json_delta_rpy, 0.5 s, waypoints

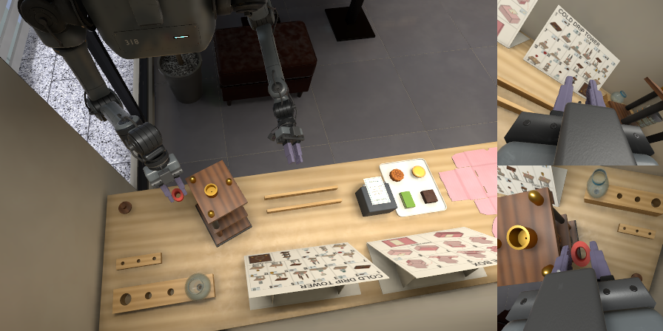R 441 -26 340, 45 18 -87, 38 -92 0, 33. L 341 382 250, 99 2 -13, 7 -89 45, 26. Base. Camera 763 146 1164, -42 7 -90, 15 99 0

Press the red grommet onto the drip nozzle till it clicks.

{"right": {"position": {"x": 3.5, "y": 90.5, "z": 65.0}, "rotation": {"roll": 0.7, "pitch": -0.4, "yaw": -6.7}, "grip": 0.31}, "left": {"position": {"x": -0.3, "y": 0.5, "z": 0.1}}, "base": {"forward": -0.2, "left": 0.6, "turn_left": 0.0}}
